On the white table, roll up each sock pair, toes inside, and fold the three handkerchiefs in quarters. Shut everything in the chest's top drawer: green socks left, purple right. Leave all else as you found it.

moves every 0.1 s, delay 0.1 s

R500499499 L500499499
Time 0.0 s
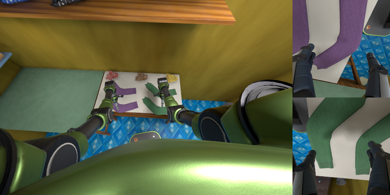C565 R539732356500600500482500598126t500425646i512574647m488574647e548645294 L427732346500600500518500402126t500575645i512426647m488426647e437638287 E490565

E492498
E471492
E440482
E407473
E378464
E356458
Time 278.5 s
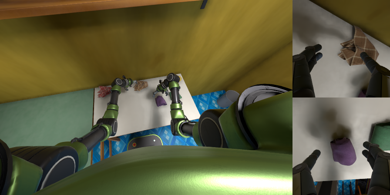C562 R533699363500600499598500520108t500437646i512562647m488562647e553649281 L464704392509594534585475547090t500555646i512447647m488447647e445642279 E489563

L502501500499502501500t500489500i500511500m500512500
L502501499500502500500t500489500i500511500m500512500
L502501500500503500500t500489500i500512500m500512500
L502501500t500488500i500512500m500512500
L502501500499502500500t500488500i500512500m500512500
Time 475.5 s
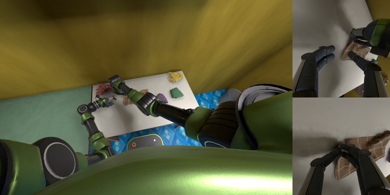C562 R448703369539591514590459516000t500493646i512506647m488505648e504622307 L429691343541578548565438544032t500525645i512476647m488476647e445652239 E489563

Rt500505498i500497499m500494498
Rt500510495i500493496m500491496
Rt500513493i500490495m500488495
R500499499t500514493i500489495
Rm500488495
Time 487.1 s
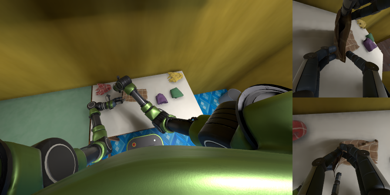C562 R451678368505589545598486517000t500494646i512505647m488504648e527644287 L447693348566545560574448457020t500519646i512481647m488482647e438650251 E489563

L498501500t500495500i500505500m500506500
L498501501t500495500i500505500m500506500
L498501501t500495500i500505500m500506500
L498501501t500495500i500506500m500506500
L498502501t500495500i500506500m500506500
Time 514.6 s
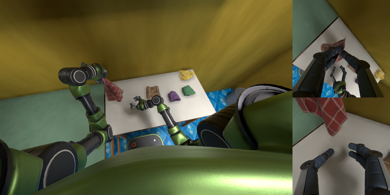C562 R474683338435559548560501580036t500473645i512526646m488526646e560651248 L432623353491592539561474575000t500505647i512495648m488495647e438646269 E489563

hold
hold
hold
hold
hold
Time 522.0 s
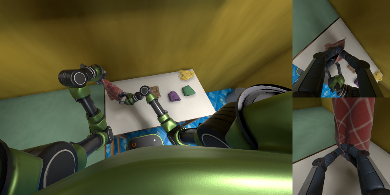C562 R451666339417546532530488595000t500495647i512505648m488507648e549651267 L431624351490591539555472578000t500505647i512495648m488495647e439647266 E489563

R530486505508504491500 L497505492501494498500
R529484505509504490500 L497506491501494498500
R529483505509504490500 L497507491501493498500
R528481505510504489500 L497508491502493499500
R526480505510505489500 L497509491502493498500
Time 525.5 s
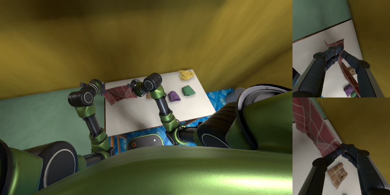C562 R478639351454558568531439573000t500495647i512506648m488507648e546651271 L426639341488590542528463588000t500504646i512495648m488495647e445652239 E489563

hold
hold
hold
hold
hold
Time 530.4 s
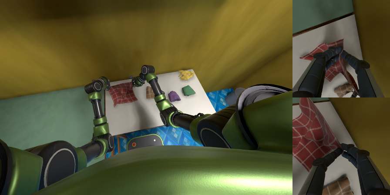C562 R473673380458576550524456586000t500495647i512506648m488507648e538644293 L419673370495594534522468592000t500505646i512495648m488495647e441650255 E489563

R503471479513509482500 L504472480502495502500
R503472478514509482500 L504472479502495502500
R504473477514509482500 L505473478501495502500
R504473476514509482500 L505473477501495502500
R504474475513510483500 L505474476501495503500
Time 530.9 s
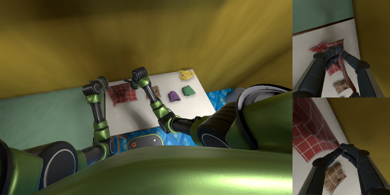C562 R474663373482572567521437575000t500495647i512506648m488507648e535646285 L421663362491593536517466593000t500504646i512495648m488495647e443651249 E489563

R505474474511510488500 L505474474502496502500
R505474472509511494500 L506474472503497502500
R507475470507510500500 L506475470503497501500
R507476469506510503500 L506476469503498501500
R508477468505510504500 L506477468503498501500
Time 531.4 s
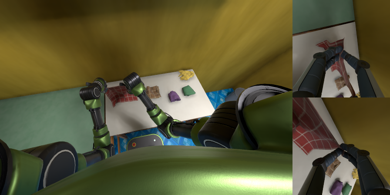C562 R477653362498564577525426563000t500495647i512506648m488507648e535648279 L423653352487591538513463592000t500504646i512495648m488495647e445652241 E489563

R508479467505510504500 L506478467503498501500
R508480467505509504500 L506479467503498501500
R507482469505509503500 L506481469503498501500
R506486474504507503500 L505485474
R505490480503506502500 L504489480
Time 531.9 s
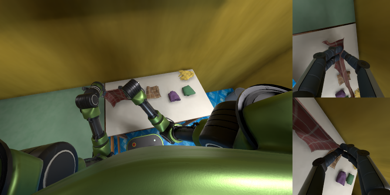C562 R479644350505559581537424553000t500495647i512506648m488507648e538650273 L425644339485589542511459591000t500504646i512495648m488495647e447651231 E489563

R504494488 L502493487
hold
hold
hold
hold
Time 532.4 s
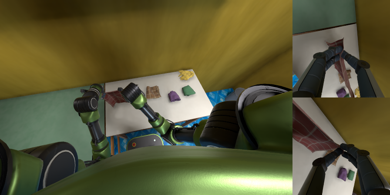C562 R480643347506558581539423551000t500495647i512506648m488507648e539650271 L426643337485589542511459591000t500504646i512495648m488495647e448651229 E489563

hold
hold
R501500500 L500500500
hold
hold
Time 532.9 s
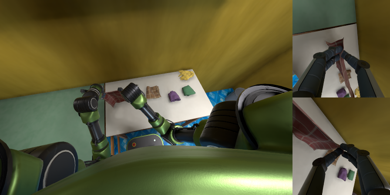C562 R480643347506558581539423551000t500495647i512506648m488507648e539650271 L426643337485589542511459591000t500504646i512495648m488495647e447651229 E489563

hold
hold
hold
hold
hold
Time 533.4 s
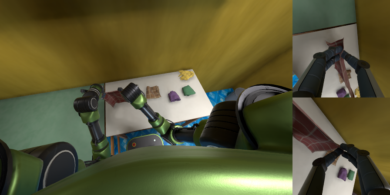C562 R480643347506558581539423551000t500495647i512506648m488507648e539650271 L426643337485589542511459591000t500504646i512495648m488495647e447651229 E489563

hold
R500503503499499499500 L499502503
R499506507499498498500 L499505507501499501500
R497510513498497497500 L498509513
R496513518497495496500 L497513518
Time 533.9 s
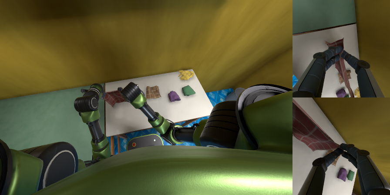C562 R479645349506559581537423553000t500495647i512506648m488507648e538650272 L425645338484589542511459591000t500504646i512495648m488495647e447651229 E489563

R495515522497494495500 L496515523
R495516525496494494500 L496516525
R495515527496494494500 L496515527499500500500
R495513528496494494500 L496513528
R495511528496493495500 L495511528498500500500
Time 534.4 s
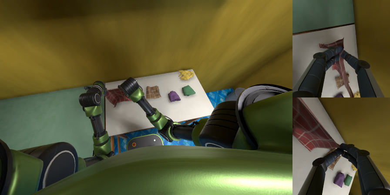C562 R477651359505562578526424559000t500495647i512506648m488507648e534648277 L424651348484589542510460591000t500504646i512495648m488495647e446652236 E489563

R495510529496493495500 L495510528498500499500
R496511529496494495500 L495510528
R495511529496494495500 L495511528498500499500
R495512528496495495500 L495512528
R495512527495496495500 L495512528498501500500
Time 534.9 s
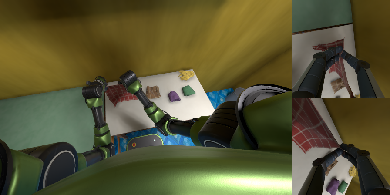C562 R474656370503566575515426565000t500495647i512506648m488507648e529645285 L421655360485591539510462592000t500504646i512495648m488495647e444651247 E489563

R496513527495497495500 L495513527
R496513527494497495500 L495514527498501499500
R496515526494497494500 L495515526
R496515526494497494500 L496516526499500499500
R496517525494498495500 L496517524499500499500
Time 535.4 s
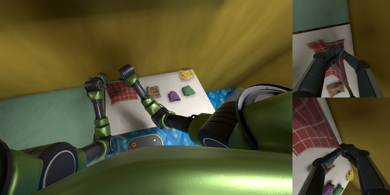C562 R472662381505572569507430572000t500495647i512506648m488507648e524640294 L419662371486592537510465593000t500504646i512495648m488495647e442650256 E489563

R496518524494498495500 L496518523498501499500
R496520523494499496500 L496520522498502499500
R496521521494500496500 L496522521498502498500
R497524516494500496500 L497524516499502498500
R499526511494501497500 L498526511499502498500
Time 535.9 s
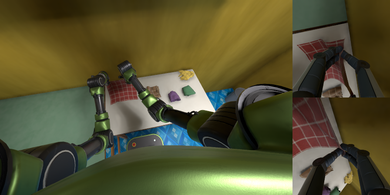C562 R470670390509577563502437577000t500495647i512506648m488507648e519634303 L417670380489593534512467594000t500504646i512495648m488495647e440648263 E489563

R500528505495500498500 L499527505499502499500
R501527502496500499500 L500527501499502500500
R501522500 L500523499499502500500
R501517499498500500500 L501518499499501500500
R501510499
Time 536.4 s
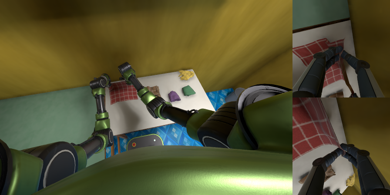C562 R470681392511580559500441581000t500495647i512506648m488507648e518632305 L417681381490594533514469594000t500504646i512495648m488495647e440648263 E489563

R501505499
hold
hold
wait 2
R502498496 L501499496
R503498492501500501500 L502498492501500500500
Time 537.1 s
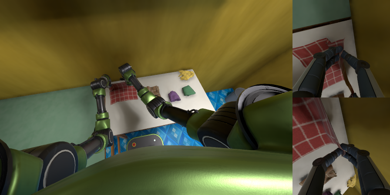C562 R470682391511581558501441581000t500495647i512506648m488507648e518632305 L417682381490594533514469594000t500504646i512495648m488495647e440648263 E489563

R504497486 L503498486502501499500
R504497482502499502500 L504498481503501499500
R505498478503499502500 L505500477504501499500
R506501476503499502500 L505501475505500499500
R507504475503499502500 L506504475505500499500
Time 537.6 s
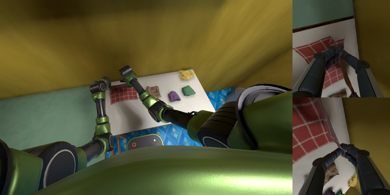C562 R472682384508579561501439579000t500495647i512506648m488507648e522637299 L419682373492592537514464592000t500504646i512495648m488495647e441650255 E489563

R506506475503499502500 L506506475505500499500
R506508475503499503500 L505508475505500499500
R505509476503499503500 L505509475505500499500
R506511476503499503500 L505510475505500499500
R505512477502499503500 L505511476506500500500
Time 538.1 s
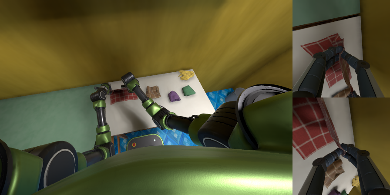C562 R474685375505577564502436577000t500495647i512506648m488507648e528643289 L421685364493590544514457589000t500504646i512495648m488495647e444652242 E489563

R505513478502499503500 L504513478506500500500
R505514479501498503500 L504515479506500499500
R505516480501498503500 L504516480505500499500
R505517481501498503500 L504518480505500499500
R505519482501498503500 L504518482505500499500
